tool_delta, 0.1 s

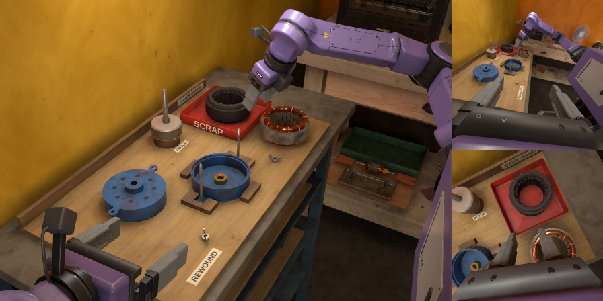R 81 566 996, -29 91 29, 70 0 71, 46. L -98 461 436, 44 28 85, 89 -3 -46, 94. Camera 682, 1 58 81, 100 -2 0

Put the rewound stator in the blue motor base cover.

R459508489500498500500 L500500500500500500500
